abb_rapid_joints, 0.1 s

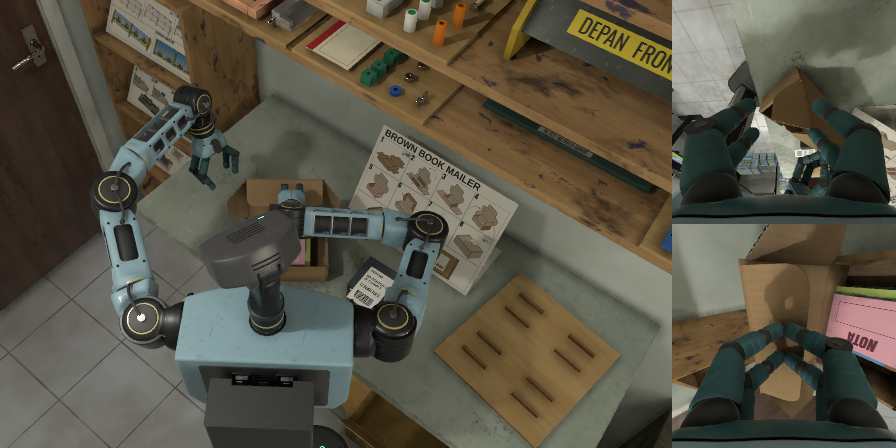R joints 81 25 -85 118 -148 93 86, 515 -14 225, 77 4 -64, -64 -3 -77, 0, tips 18 -7 131, 19 7 129, -19 7 129, -19 -7 131. L joints 108 28 -107 59 -57 95 -13, 558 176 258, -18 -19 -97, 74 -68 0, 57, tips 18 37 131, 19 -37 131, -19 -37 131, -19 37 131. Torso joints 776. Base. Camera -492 -96 1541, 58 -2 -82, 2 -100 4
T_ROB_R: MoveAbsJ [80.5,25.0,-84.8,118.2,-147.6,93.1,86.0], vmax, fine, tool0;
T_ROB_R: g_MoveTo 0.0;
T_ROB_R: Set_thumb [18.4,-7.5,130.5];
T_ROB_R: Set_index [18.6,6.6,129.2];
T_ROB_R: Set_middle [-18.6,6.9,129.1];
T_ROB_R: Set_ring [-18.6,-7.0,130.9];
T_ROB_L: MoveAbsJ [108.4,27.9,-107.2,59.1,-57.3,94.9,-12.7], vmax, fine, tool0;
T_ROB_L: g_MoveTo 57.4;
T_ROB_L: Set_thumb [18.4,36.8,130.8];
T_ROB_L: Set_index [18.6,-36.7,131.0];
T_ROB_L: Set_middle [-18.6,-36.9,131.0];
T_ROB_L: Set_ring [-18.6,36.9,130.9];
Set_torso [775.9];
Set_base [0.0,0.0,0.0];

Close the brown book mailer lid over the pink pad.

T_ROB_R: MoveAbsJ [82.7,25.3,-85.2,125.7,-145.0,99.0,90.6], vmax, fine, tool0;
T_ROB_R: g_MoveTo 1.7;
T_ROB_R: Set_thumb [18.4,-7.5,131.5];
T_ROB_R: Set_index [18.6,9.8,130.7];
T_ROB_R: Set_middle [-18.6,10.1,130.7];
T_ROB_R: Set_ring [-18.6,-7.8,130.9];
T_ROB_L: MoveAbsJ [108.3,28.1,-107.2,59.4,-57.3,94.6,-12.7], vmax, fine, tool0;
T_ROB_L: g_MoveTo 57.7;
T_ROB_L: Set_thumb [18.4,36.9,130.6];
T_ROB_L: Set_index [18.6,-37.1,131.0];
T_ROB_L: Set_middle [-18.6,-37.4,130.8];
T_ROB_L: Set_ring [-18.6,36.7,130.7];
Set_torso [777.4];
Set_base [-0.1,0.0,0.0];
